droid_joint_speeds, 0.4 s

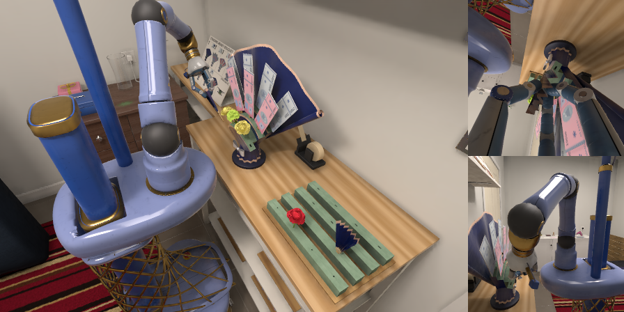R joints -72 30 -16 90 -18 91 69, 347 277 254, 9 -62 -78, 98 -8 17, 6, tips 0 -16 146, 6 6 144, -6 6 144. Torso joints 593. Base. Camera -6 -645 754, 34 68 -65, 89 -46 -2

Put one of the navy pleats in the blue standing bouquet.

[0.05, 0.30, -0.02, -0.33, -0.04, 0.12, -0.06, 1.00, 0.000, 0.000, 0.000, 0.000, 0.000, 0.000, 0.000, 0.000, 0.000, 0.000, 0.000, 0.000, 0.000]
